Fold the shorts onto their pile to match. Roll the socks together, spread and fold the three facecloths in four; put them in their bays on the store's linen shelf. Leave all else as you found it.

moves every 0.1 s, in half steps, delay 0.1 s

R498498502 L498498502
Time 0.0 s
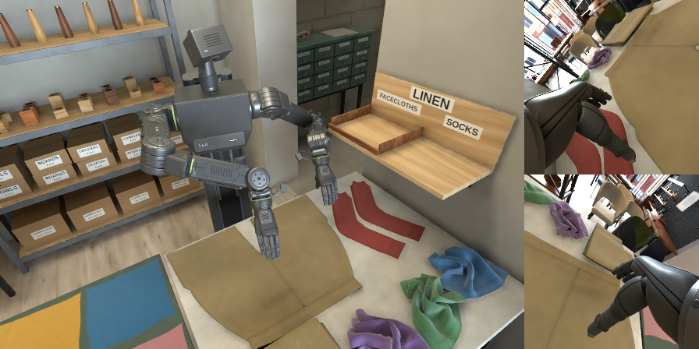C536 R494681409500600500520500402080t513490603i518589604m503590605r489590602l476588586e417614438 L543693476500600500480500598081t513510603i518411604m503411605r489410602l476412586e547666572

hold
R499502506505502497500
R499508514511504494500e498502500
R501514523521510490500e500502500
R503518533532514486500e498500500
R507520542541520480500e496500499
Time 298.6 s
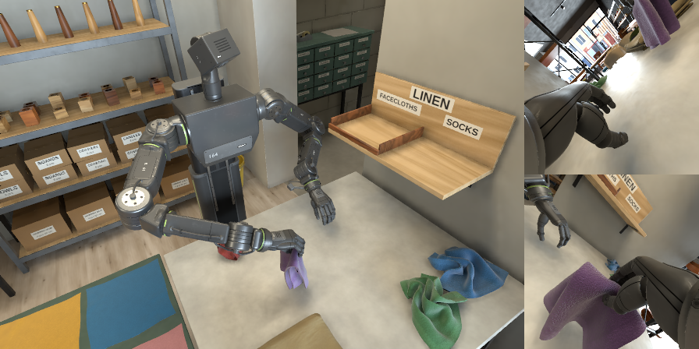C536 R508685402538592508590461521008t512532603i517553605m503554605r489549603l476550592e401637409 L541712463513594468465534587044t513489604i518433605m503433605r489432602l477430591e546672570

R440492428503530486500
R442496430503530488500
R443498432502528490500
R447498435500528492500e455500511
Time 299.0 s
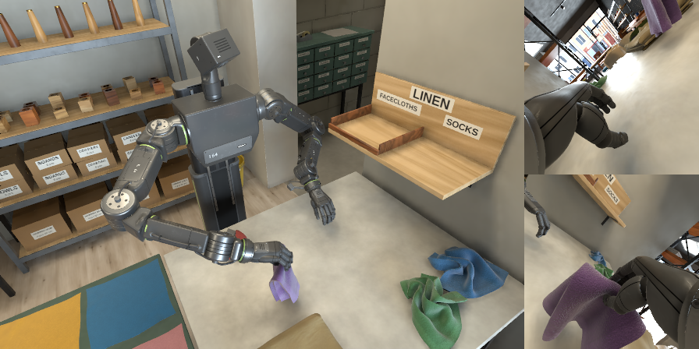C536 R499683390545589503589455505008t511533603i517553605m503554605r489549603l476549592e391640411 L541712462513594468465534587044t513489604i518433605m503433605r489432602l477430591e546672570

R446500437499526494500
R447500435499526496500
R446504437499526496500
R448504437499526496500
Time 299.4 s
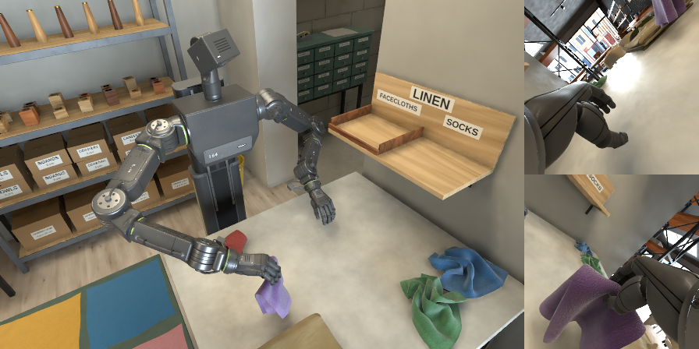C536 R492684381547588497588453494008t511533603i517553605m503554605r489549603l476549592e386639412 L541712462513594468465534587044t513489604i518433605m503433605r489432602l477430591e546672570

R454506449499522496500
R463504461499518496500
R477502476
hold
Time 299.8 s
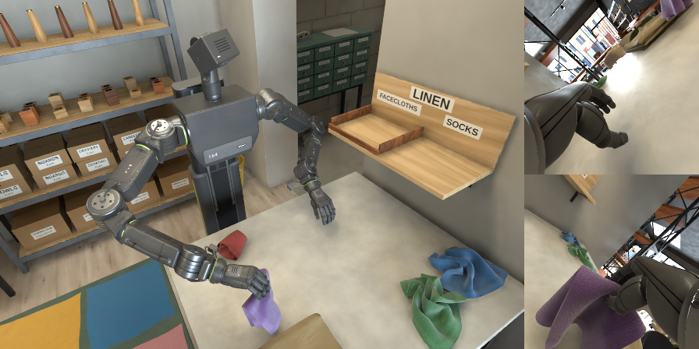C536 R484685372549587490585450483008t511532603i517552605m503554605r489549603l476549592e381641414 L541712462513594468465534587044t513489604i518433605m503433605r489432602l477430591e546672570

hold
hold
hold
hold
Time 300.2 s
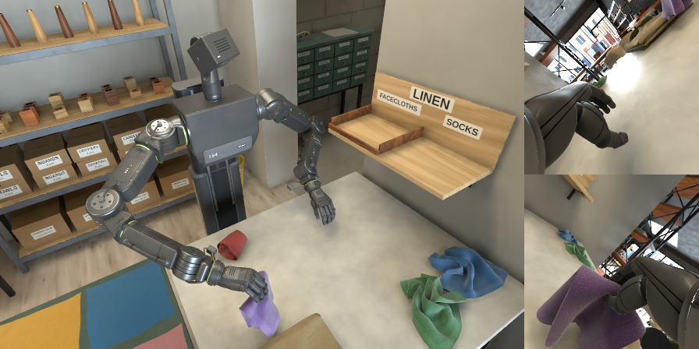C536 R484685371549587490585450483008t511532603i517552605m503554605r489549603l476549592e380641414 L541712462513594468465534587044t513489604i518433605m503433605r489432602l477430591e546672570

hold
R502498502
hold
hold
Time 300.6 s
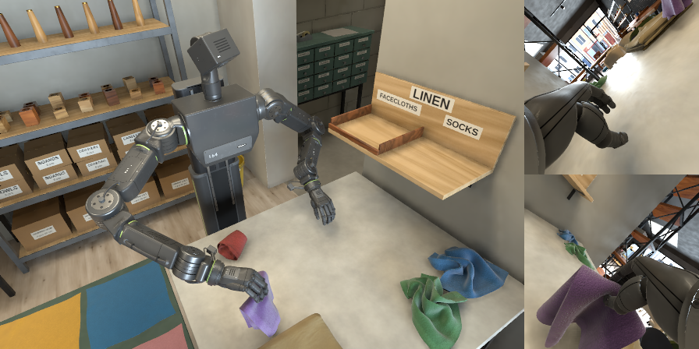C536 R484685371549587490585450483008t511532603i517552605m503554605r489549603l476549592e381641414 L541712462513594468465534587044t513489604i518433605m503433605r489432602l477430591e546672570

hold
hold
hold
hold
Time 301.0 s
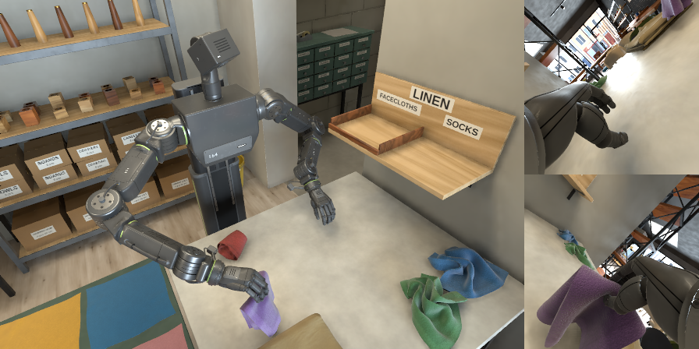C536 R484685371549587490585450483008t511532603i517552605m503554605r489549603l476549592e381641414 L541712462513594468465534587044t513489604i518433605m503433605r489432602l477430591e546672570

hold
R500498502
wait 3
R497510503501500496500
R493522505499500494500
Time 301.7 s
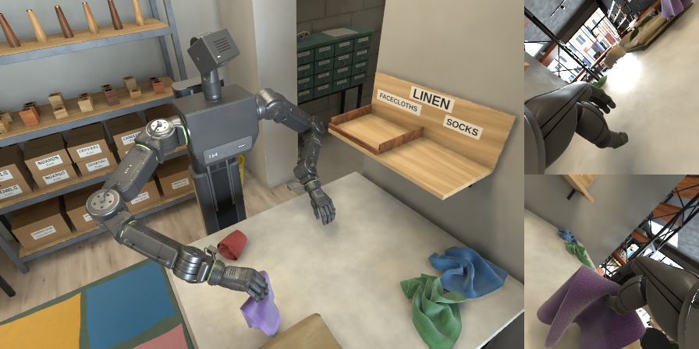C536 R484685371549586490585450483008t511532603i517552605m503554605r489549603l476549592e381642414 L541712462513594468465534587044t513489604i518433605m503433605r489432602l477430591e546672570

R487538505498500489500
R482546506497502487500
R476552507497502485500
R472552506497502485500
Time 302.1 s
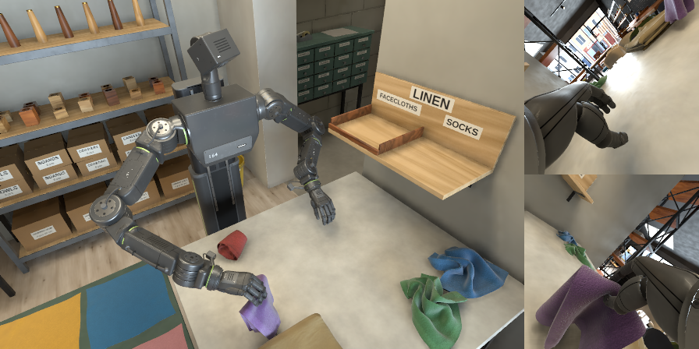C536 R482692372554583489581445483008t511533603i517553605m503554605r489549603l477549592e379651418 L541712462513594468465534587044t513489604i518433605m503433605r489432602l477430591e546672570

R468550507
R465548509498500491500
R461544510
R459542509499500496500
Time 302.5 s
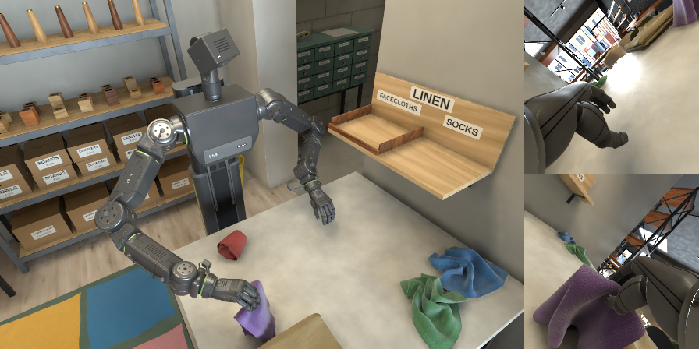C536 R477699373559580488578440484008t511533602i517553605m503554605r489549603l477549592e377661424 L541712462513594468465534587044t513489604i518433605m503433605r489432602l477430591e546672570

R455540511
R455540511
R453538510500500498500e484536537
R452538512e484534537
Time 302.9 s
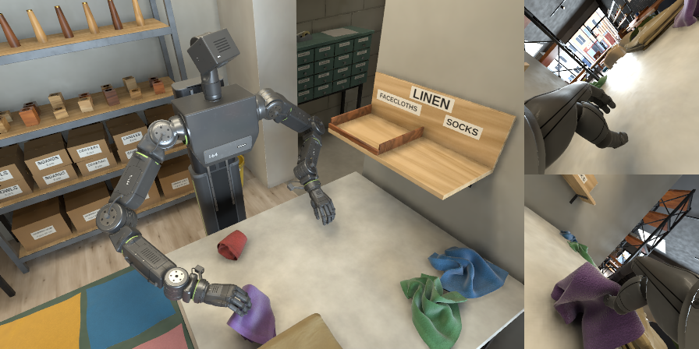C536 R470706374560579488578439484008t511533602i517553605m503554605r489549603l477549592e373665429 L541712462513594468465534587044t513489604i518433605m503433605r489432602l477430591e546672570

R452536512500500498500e484528535
R452534512
R452532512
R450532512e483520531 L500500502
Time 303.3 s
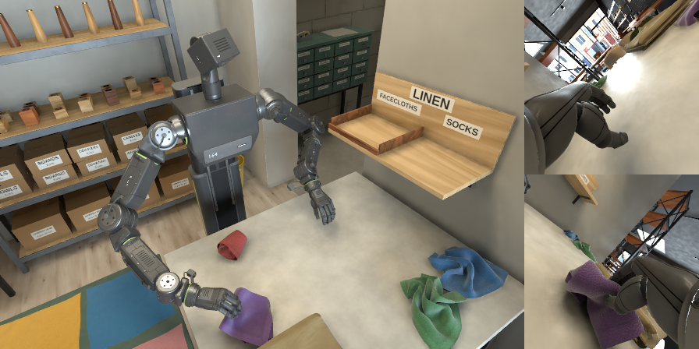C536 R463712376560579488577439484008t511533602i517553605m503554605r489549603l477549592e370669434 L541712462513594468465534587044t513489604i518433605m503433605r489432602l477430591e546672570

R448528511
R448524511500500502500
R446520513
R448518513501500504500
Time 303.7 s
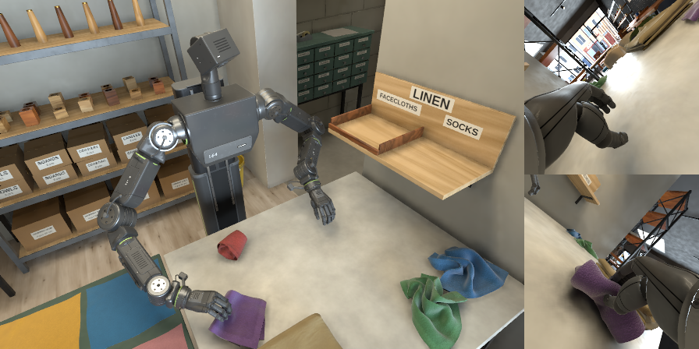C536 R454716377560579488578439484008t511533602i517553605m503554605r489549603l477549592e367671439 L541712462513594468465534587044t513489604i518433605m503433605r489432602l477430591e546672570

R455514511501500504500
R463510508501500504500
R476504505
hold
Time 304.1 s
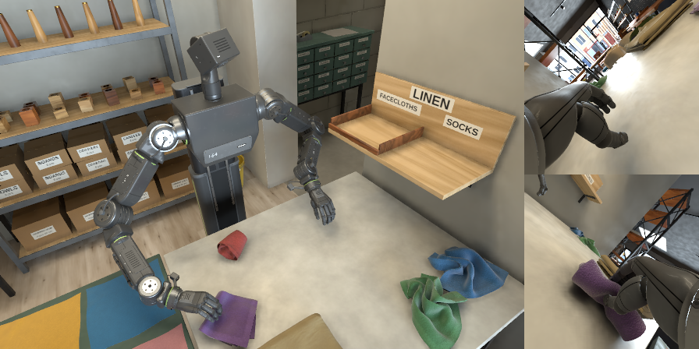C536 R448718379558581488579441483008t511533602i517553605m503554605r489549603l477549592e364670441 L541712462513594468465534587044t513489604i518433605m503433605r489432602l477430591e546672570

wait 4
R498500502t503506498i500494498m500496498r501501499l500502500
R497500503t502497501i500499500m500499500r501504499l500505500
R495500503500500502500t502486502i500508500m500506500r501507499l500512500
Rt502491502i500503500m501501500l500506500
